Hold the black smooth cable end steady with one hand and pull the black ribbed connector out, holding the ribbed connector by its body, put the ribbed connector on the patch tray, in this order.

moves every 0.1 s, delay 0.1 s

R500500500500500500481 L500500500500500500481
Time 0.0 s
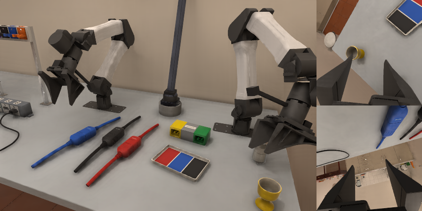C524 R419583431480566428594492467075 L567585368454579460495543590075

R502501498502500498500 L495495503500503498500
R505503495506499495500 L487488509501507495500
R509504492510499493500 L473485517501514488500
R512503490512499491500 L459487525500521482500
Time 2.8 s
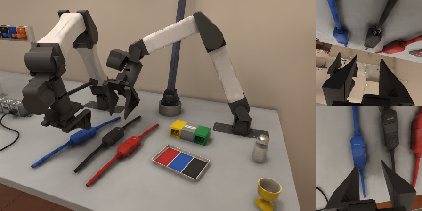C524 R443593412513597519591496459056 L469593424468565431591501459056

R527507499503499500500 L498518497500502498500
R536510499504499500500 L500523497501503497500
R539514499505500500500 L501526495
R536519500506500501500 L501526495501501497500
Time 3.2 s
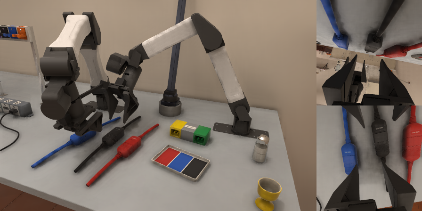C524 R453596412512597523592498460056 L468597424467566432590500456056

R527523501505500501500 L501525496
R517525501504500500500 L501523497
R510524503504500500500 L501523496501501497500
R507523505505500500500 L502524496
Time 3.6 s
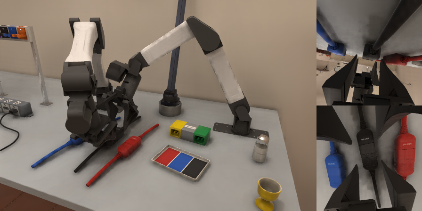C524 R463604412511595529592502460056 L468605422468567433590499456056

R504518505 L502520496501500497500
L503514498
hold
hold
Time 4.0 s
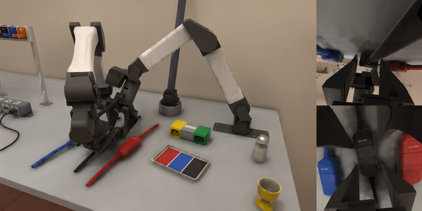C524 R463608413511594531592503460056 L468609421469567433590498456056

L501506500500501498460
L501506500500501498460
L501506499501500499460
L501506500501500499490
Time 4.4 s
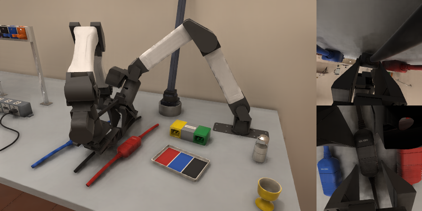C524 R463608413511594531592503460056 L468609421469567433590498456037

R502504501502501500460 L501506500501500499490
R502504501502501500460 L501506500501500499490
R502503501501500499460
R502503501501500500490
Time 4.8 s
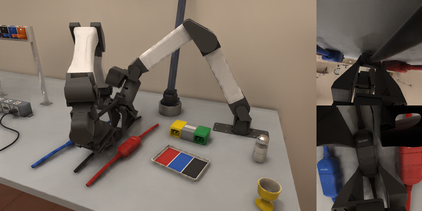C524 R463608413511595531592503460037 L469609422469568434589497455037

R502503501501500500490
R502503501501500500490
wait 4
R494507479491500502500 L520527517508504488500
R487510456481500504500 L539545534515508479500
R480512434471495507500 L553556546521512470500
R473512416463493509500 L563563557524515465500
R475511411462504508500 L562564552524509468500
R478510409463513507500 L560563545522503472500
R475511411462505508500 L562563552523509468500
